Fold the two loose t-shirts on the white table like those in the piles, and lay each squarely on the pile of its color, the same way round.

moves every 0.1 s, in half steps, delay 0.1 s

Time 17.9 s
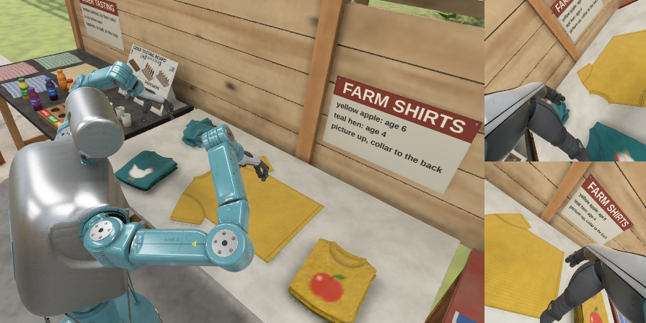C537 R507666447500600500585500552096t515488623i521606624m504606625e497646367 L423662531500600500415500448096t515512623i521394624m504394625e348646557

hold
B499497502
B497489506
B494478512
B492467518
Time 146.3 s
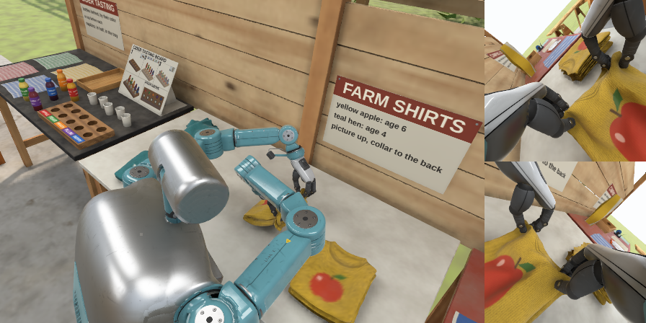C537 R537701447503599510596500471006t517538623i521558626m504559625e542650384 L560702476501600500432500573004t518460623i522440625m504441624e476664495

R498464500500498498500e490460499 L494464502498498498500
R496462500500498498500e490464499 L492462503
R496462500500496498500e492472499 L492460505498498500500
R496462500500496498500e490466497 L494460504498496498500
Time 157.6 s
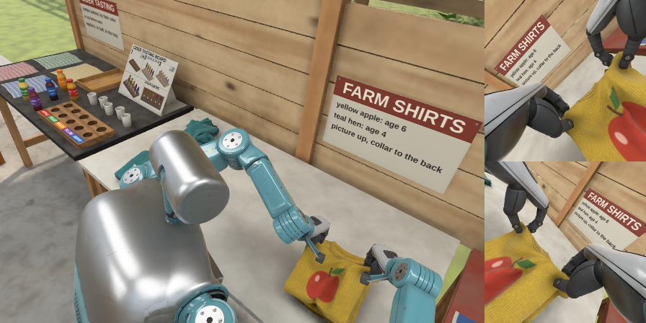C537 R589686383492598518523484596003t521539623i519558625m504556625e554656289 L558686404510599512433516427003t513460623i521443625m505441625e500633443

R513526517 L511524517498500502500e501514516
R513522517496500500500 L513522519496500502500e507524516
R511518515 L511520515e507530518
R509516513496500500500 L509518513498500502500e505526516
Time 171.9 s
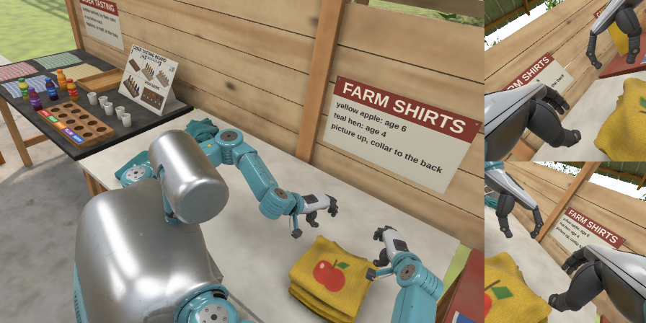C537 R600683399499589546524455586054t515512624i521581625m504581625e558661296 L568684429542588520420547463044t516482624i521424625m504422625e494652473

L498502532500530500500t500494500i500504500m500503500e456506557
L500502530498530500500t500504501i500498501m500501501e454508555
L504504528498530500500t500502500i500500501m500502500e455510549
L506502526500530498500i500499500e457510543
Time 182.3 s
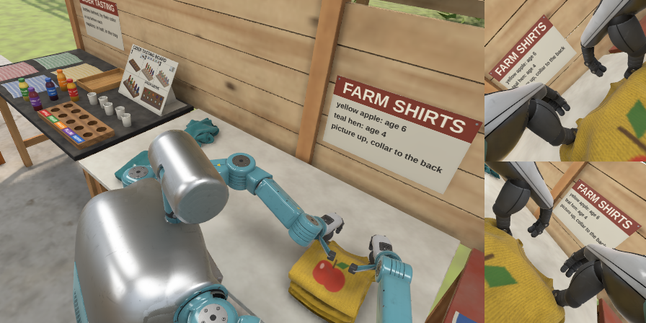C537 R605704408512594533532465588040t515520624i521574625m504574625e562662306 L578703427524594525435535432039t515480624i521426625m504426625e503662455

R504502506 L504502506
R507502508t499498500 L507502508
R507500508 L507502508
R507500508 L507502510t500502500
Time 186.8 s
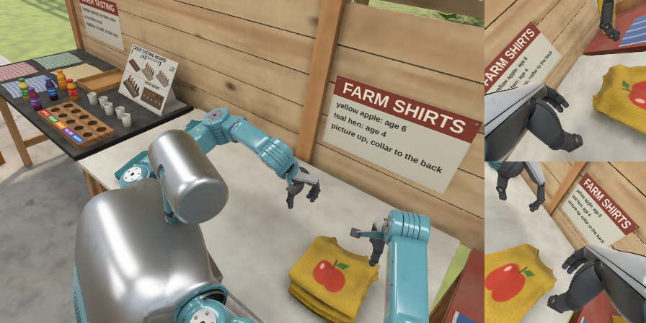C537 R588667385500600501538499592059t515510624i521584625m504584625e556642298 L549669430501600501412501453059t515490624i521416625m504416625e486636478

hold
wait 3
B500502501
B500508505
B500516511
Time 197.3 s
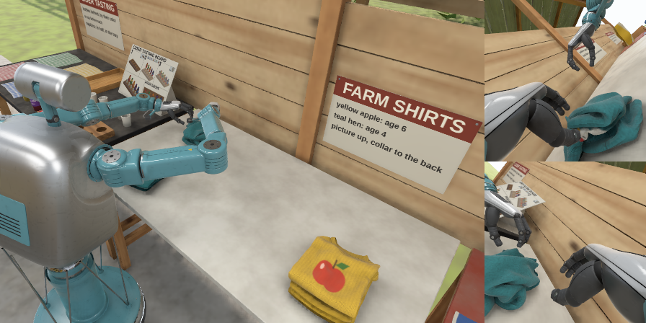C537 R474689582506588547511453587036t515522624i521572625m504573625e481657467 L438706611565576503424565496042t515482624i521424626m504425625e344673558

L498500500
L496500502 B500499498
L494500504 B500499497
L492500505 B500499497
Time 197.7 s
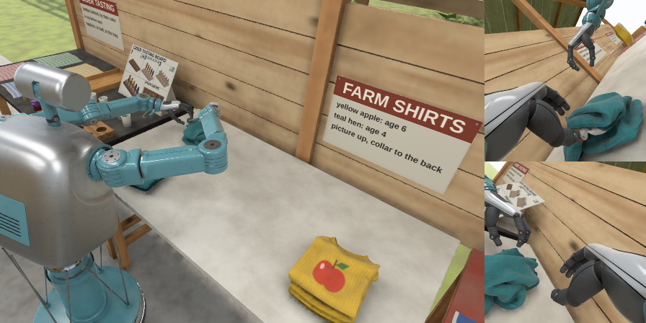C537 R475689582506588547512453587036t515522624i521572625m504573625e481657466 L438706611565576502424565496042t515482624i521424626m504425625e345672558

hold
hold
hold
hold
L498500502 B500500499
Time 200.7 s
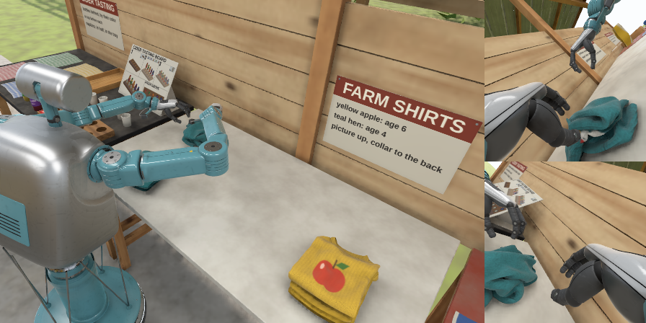C537 R477689580507588547513453587036t515522624i521572625m504573625e482657464 L434703609564577503423564497042t515482624i521424626m504425625e328683567

L475500514500496500500 B500498490
L467500516500494500500 B500498488
L463500519500494500500 B500498486
L457502523500494500500 B501498484
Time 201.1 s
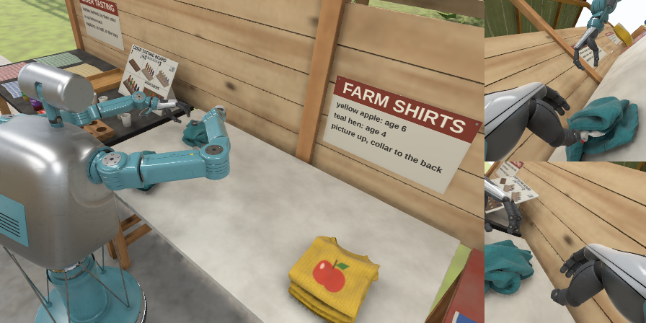C537 R482689574508588546516453587036t515522624i521572625m504573625e483657460 L434703608564577503423564496042t515482624i521424626m504425625e326685569

L454502525500492500500 B501497482
L450500527500492500500 B500497480
L448498528500492500500e445498516 B500497479
L444498530500492500500e443496514 B500497478
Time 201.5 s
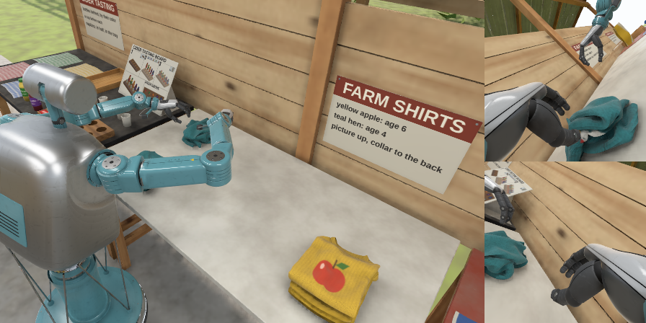C537 R489689567511588546520453586036t515522624i521572625m504573625e484657452 L435703609564577503423564496042t515482624i521424626m504425625e324686572

L442502530500492500500 B500497478
L440502530500490500500 B500497477
L440500532500490500500 B501496477
L440500532500490500500 B501496477
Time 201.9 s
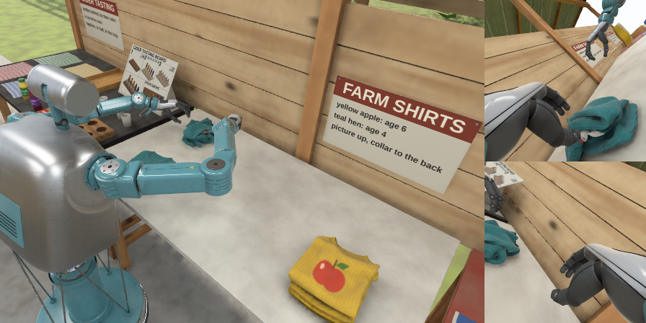C537 R499689555514588545527453584036t515522624i521572625m504573625e485657441 L434703608564577504424564496042t515482624i521424626m504425625e321686576

L442500530500492500500 B500497477
L442500528500492500500 B500497478
L446500528500492500500e450492505 B500497479
L450500529500492500500 B500497480
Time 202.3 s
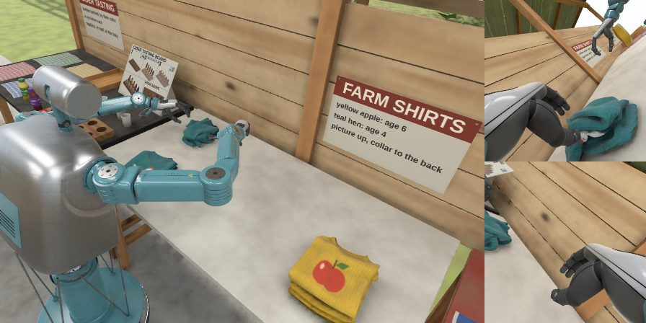C537 R507689543517588544532453582036t515522624i521572625m504573625e486657431 L434703608564576504424564497042t515482624i521424626m504425625e320687578

L454500525498492500500 B500497481
L455500523498494500500 B501498483
L461500521500494500500 B501498485
L467500520500494500500 B500498487
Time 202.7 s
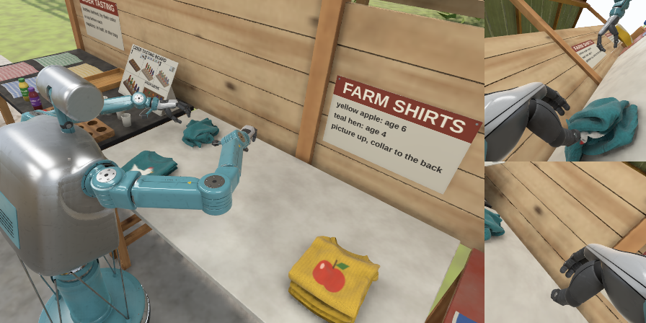C537 R513689533520588543537453580036t515522624i521572625m504573625e486657422 L435703608564577503424564496042t515482624i521424626m504425625e320685580

L473498514500496500500 B500498489
L479500509500498500500 B500499491
L485502509500498500500 B500499494
L492502505 B500499497
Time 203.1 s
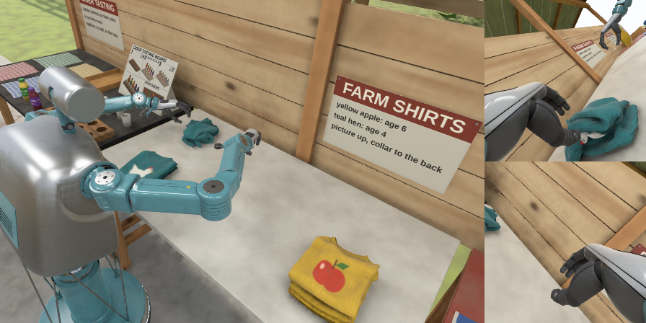C537 R516689528521588542540453579036t515522624i521572625m504573625e485657417 L435703608564577503424564497042t515482624i521424626m504425625e320685581

L496498502
hold
L500500502
hold
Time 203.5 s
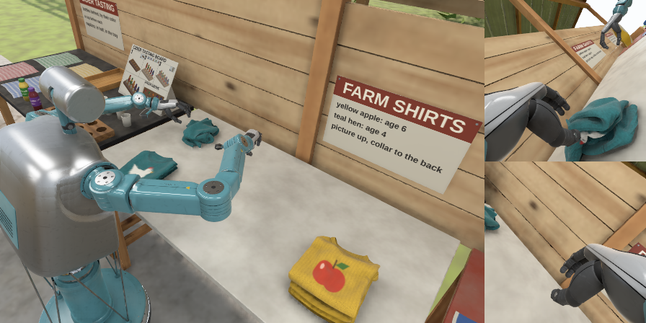C537 R517689527521588542540453579036t515522624i521572625m504573625e485657416 L435703608564576503424564497042t515482624i521424626m504425625e320685581

hold
hold
L502504502t500497500i500504500m500504500
L506506502t500491500i500510500m500509500
L508510503t500489500i500513500m500512500
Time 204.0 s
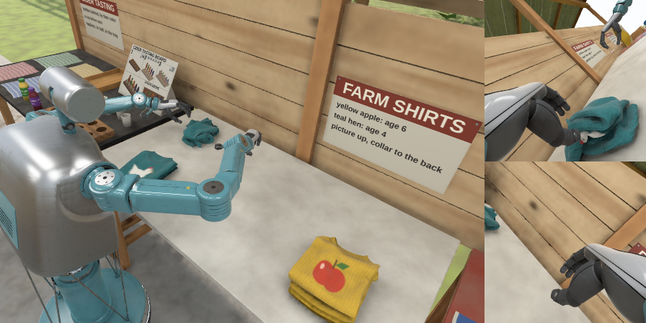C537 R517689527521588542540453579036t515522624i521572625m504573625e485657416 L435704608564576503424564497041t515481624i521425626m504426625e320686581

L510512505t500499500i500502500m500501500
L512514505t500493498i500505498m500503499
L512516505t500501500i500499500m500499500
L512516505t500496499i500504499m500503499
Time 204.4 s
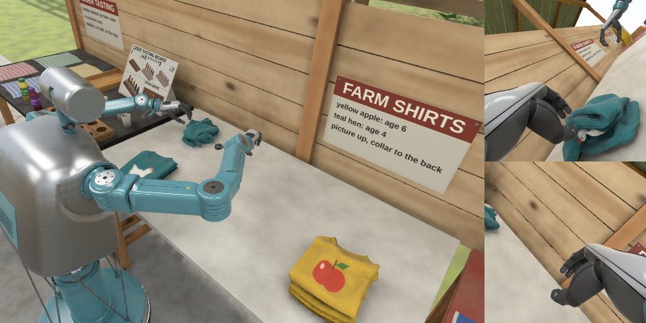C537 R517689527521588542540453579036t515522624i521572625m504573625e485657416 L438706609564576503424564497022t515472623i521435625m504434625e323687580

L513516507t500495499i500504499m500502499
L514514505t500496500i500502500m500501500
L512514505t500503501i500496501m500497501
L510512505t500509501i500490501m500493501
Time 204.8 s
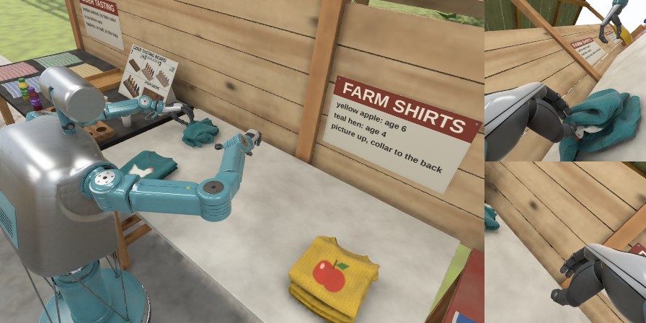C537 R517689527521588542540453579036t515522624i521572625m504573625e485657416 L440710611564576503424564497017t515469623i521438625m504436625e327690579

L510512505t500506501i500495500m500496500
L508508503t500508500i500492500m500493500
L506506502t500503500i500498500m500498500
L504502502i500498500
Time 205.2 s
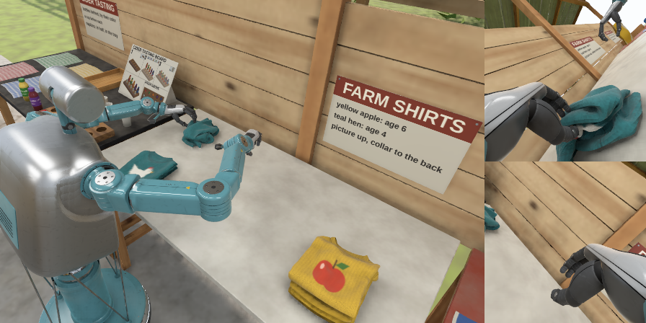C537 R517689527521588542540453579036t515522624i521572625m504573625e485657416 L442712611564576503424564497034t515477624i521429625m504428625e330691578

hold
L502500500
Lt500498500i500502500m500502500
Lt500496500m500501500
L502500502t501488498i499507499m500504499
Lt501481495i499512497m500506498
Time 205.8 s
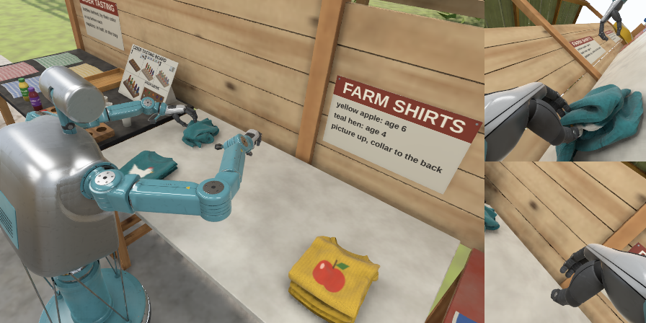C537 R517689527521588542540453579036t515522624i521572625m504573625e485657416 L443712612564576503424564497032t515477624i521430625m504430625e331691578

Lt501482495i499512497m500507498
Lt501490497i500507498
Lt500494499i500505499m500504500
L500500500t500497500m500503500
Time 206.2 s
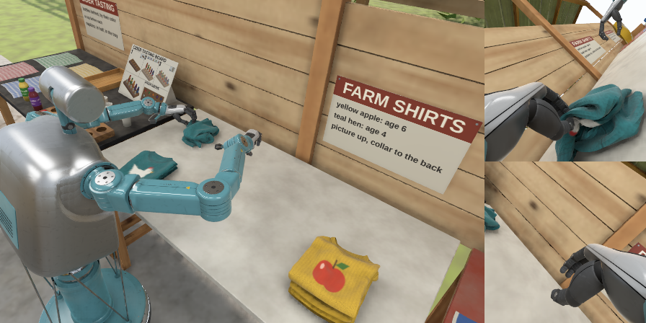C537 R517689527521588542540453579036t515522624i521572625m504573625e485657416 L443712612564576503424564497006t516459620i520441623m504436623e332691578

Lt500494499i500506499m500504500
L502500500t501493497i500507498m500504499
Lt501491497i500508498m500505499
hold
Li500509497
Lt500490496i500510497m501504499
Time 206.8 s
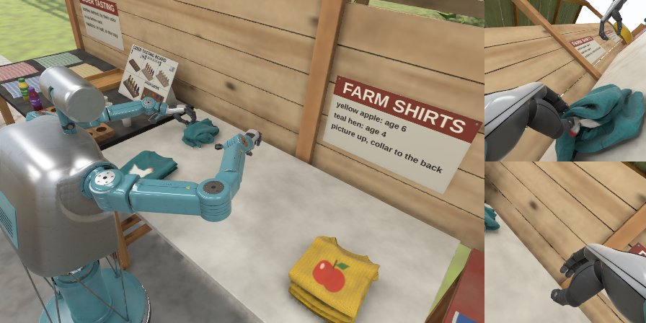C537 R517689527521588542540453579036t515522624i521572625m504573625e485657416 L443712612564576503424564497001t517458621i521442624m504442623e332691578

hold
Lt500489496
Li499510496m500504499
hold
Lt500488496
Li499511496m500504498
hold
Lt500488495i499512496m500505498
hold
Lt500487495
hold
Li500513495m500505498
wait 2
L500492500500498500500
L498486498
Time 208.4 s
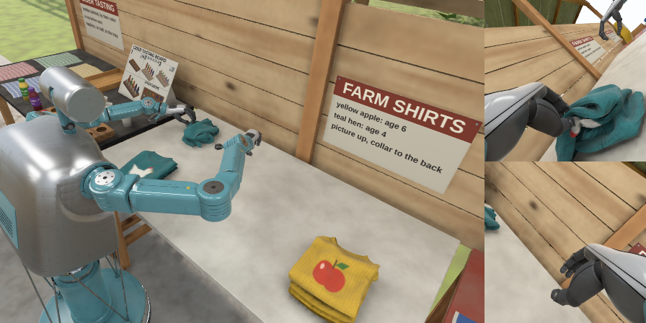C537 R517689527521588542540453579036t515522624i521572625m504573625e485657416 L443712612564576503424564497000t517458622i521442625m504444624e332691578

L496478498500496500500
L496474498
L496470500500496500500
L498468498
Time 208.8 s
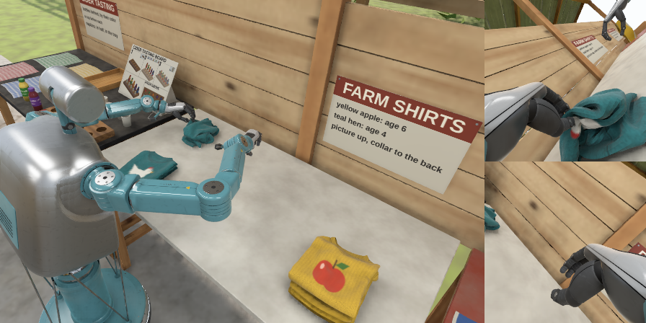C537 R517689527521588542540453579036t515522624i521572625m504573625e485657416 L443708612564577504424564495000t517458622i521442625m504444624e329689579

L496466498500498500500
L496466498500498500500e487468511
L496466496500496500500e487466511
L496466496e489468509
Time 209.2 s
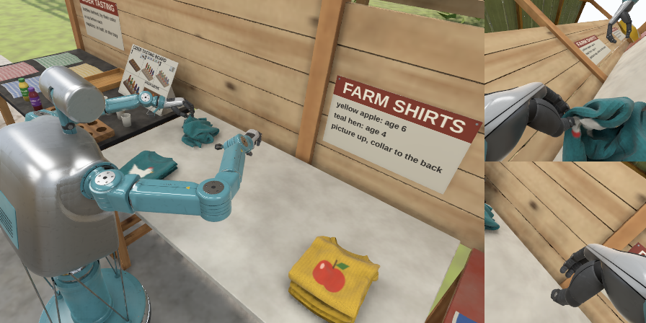C537 R517689527521588542540453579036t515522624i521572625m504573625e485657416 L442701611564577506424564493000t517458622i521442625m504444624e327683581

L498466494500496500500e491468509
L499464492500496498500
L501460488500494498500
L503456486500494498500
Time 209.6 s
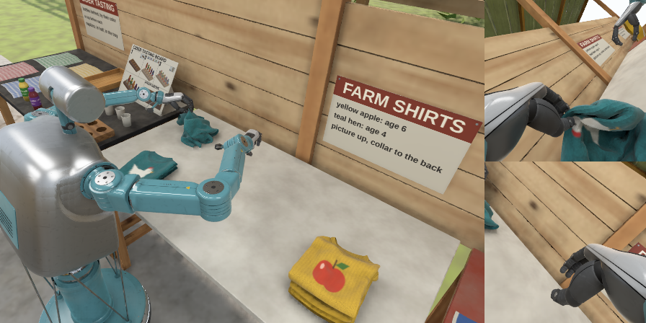C537 R517689527521588542540453579036t515522624i521572625m504573625e485657416 L442695611564576507424564491000t517458622i521442625m504444624e325677583

L505454482500496498500t500486494
L507456482500496498500
L507458482500494500500
L507460480500494500500
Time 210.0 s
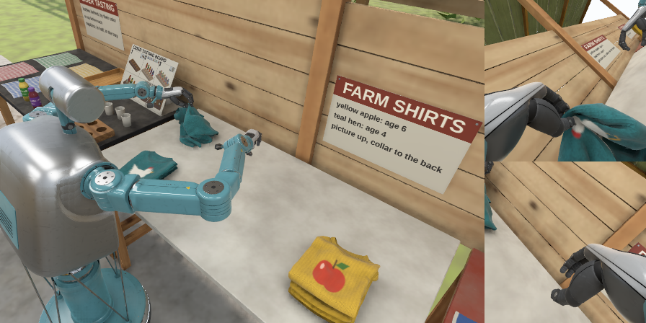C537 R517689527521588542540453579036t515522624i521572625m504573625e485657416 L442686607565575510425566489000t517458622i521442625m504444624e324668584

L507462482500494498500
L507468485500494498500
L505476488500494498500
L503482490
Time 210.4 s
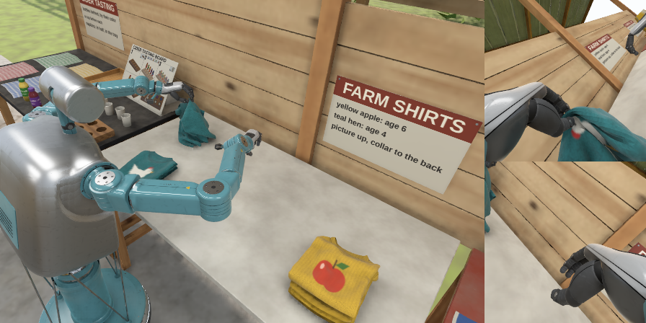C537 R517689527521588542540453579036t515522624i521572625m504573625e485657416 L444677603565575513427566485000t517458622i521442625m504444624e324666584

L502490494500498498500
hold
hold
L500498500
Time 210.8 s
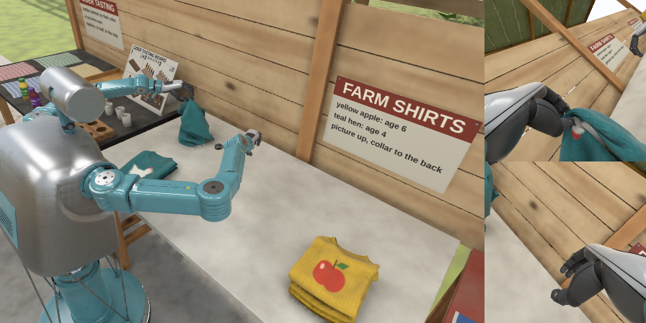C537 R517689527521588542540453579036t515522624i521572625m504573625e485657416 L444674602565574515428567483000t517458622i521442625m504444624e325667584

hold
hold
hold
hold
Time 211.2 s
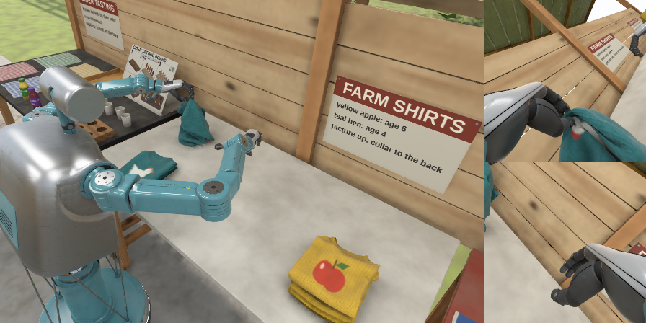C537 R517689527521588542540453579036t515522624i521572625m504573625e485657416 L444674602565574515428567484000t517458622i521442625m504444624e325667584

L500500500
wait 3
L500488496502500498500
L500472494502500496500
L497460492502498496500
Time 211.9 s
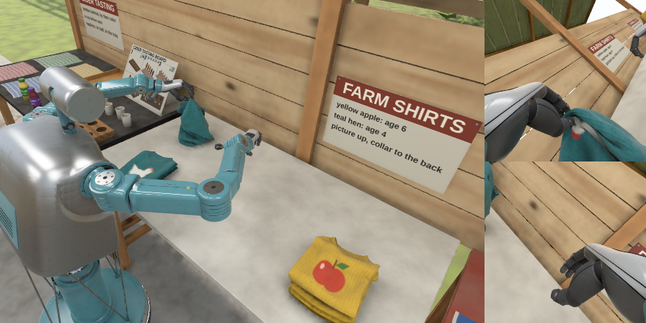C537 R517689527521588542540453579036t515522624i521572625m504573625e485657416 L445673602566574515428568484000t517458622i521442625m504444624e325667584

L497454490502500496500
L499446488502500494500e496478500
L499442486502500494500
L497440484502500494500
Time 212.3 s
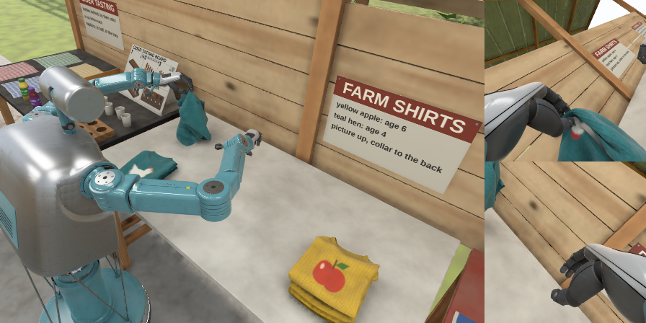C537 R517689527521588542540453579036t515522624i521572625m504573625e485657416 L444662600569571516431571484000t517458622i521442625m504444624e324664584

L497440484500500494500
L499440486500500494500
L499442486502500494500
L497444484
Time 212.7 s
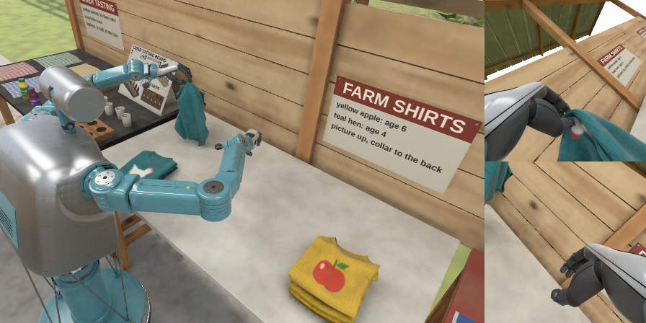C537 R517689527521588542540453579036t515522624i521572625m504573625e485657416 L444649597572568517434574485000t517458622i521442625m504444624e325660584

L495444484502500496500
L495440482502500494500
L495438480502500494500
L493436478502500494500e502470498
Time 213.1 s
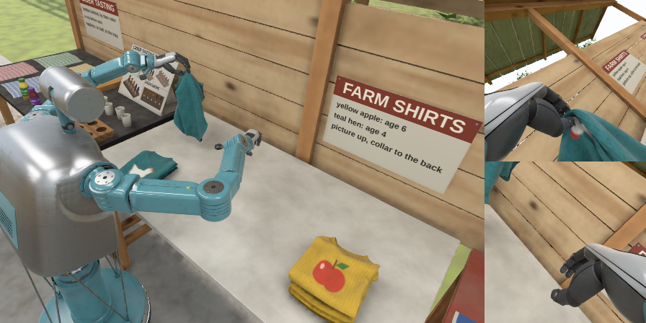C537 R517689527521588542540453579036t515522624i521572625m504573625e485657416 L443639594574565517436576486000t517458622i521442625m504444624e326655584

L492438476502500494500e500466496
L495442478502500494500e504472496
L495442478502500494500
L495450482502500494500
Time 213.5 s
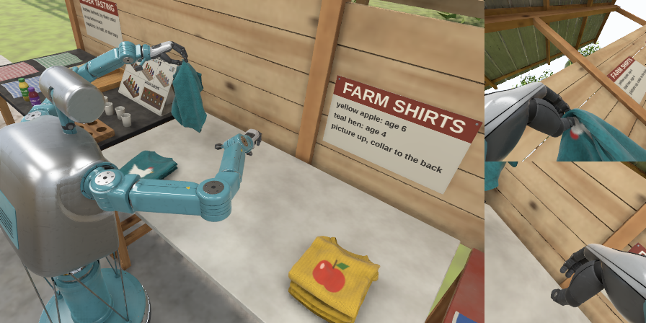C537 R517689527521588542540453579036t515522624i521572625m504573625e485657416 L442624588577561518440579487000t517458622i521442625m504444624e327649583

L495456486502500494500
L495466488
L495474490500500496500
L498486494500500496500
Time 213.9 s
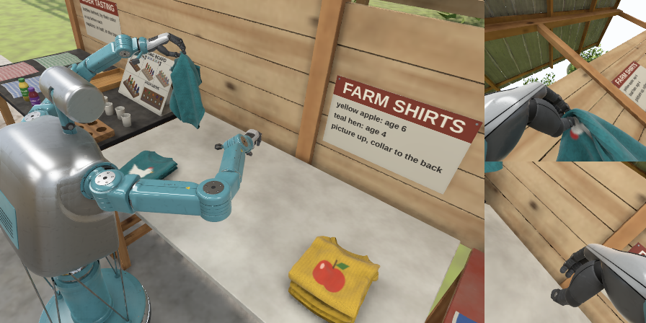C537 R517689527521588542540453579036t515522624i521572625m504573625e485657416 L441615585579559519443581487000t517458622i521442625m504444624e328646583

hold
hold
hold
hold
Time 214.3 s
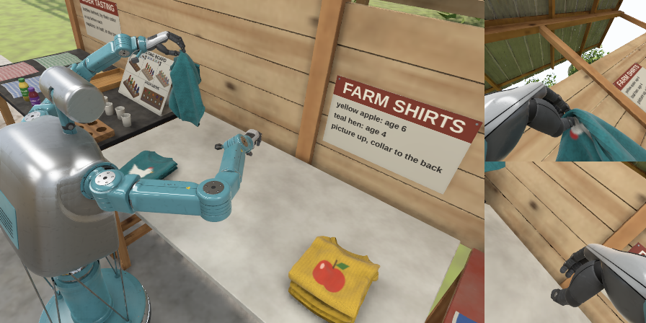C537 R517689527521588542540453579036t515522624i521572625m504573625e485657416 L441614585580557519444582487000t517458622i521442625m504444624e328646583

hold
hold
B500495500
B500484500
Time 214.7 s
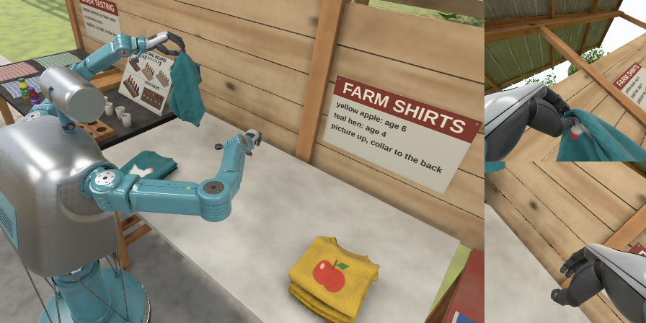C537 R517689527521588542540453579036t515522624i521572625m504573625e485657416 L441614585580558519444582487000t517458622i521442625m504444624e328646583

B499471500
B499460500
B498451501
B498444501
